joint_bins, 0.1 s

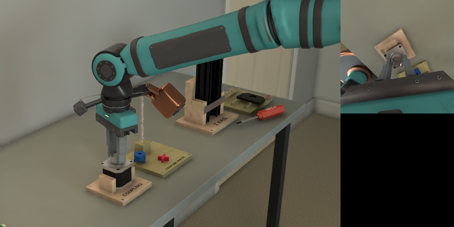R joints -37 2 109 0 68 121, 539 357 851, 1 0 -100, 99 10 1, 29. Camera -540 871 1476, 78 -48 -40, -51 -86 2

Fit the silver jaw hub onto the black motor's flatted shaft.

128 128 128 128 129 128 0
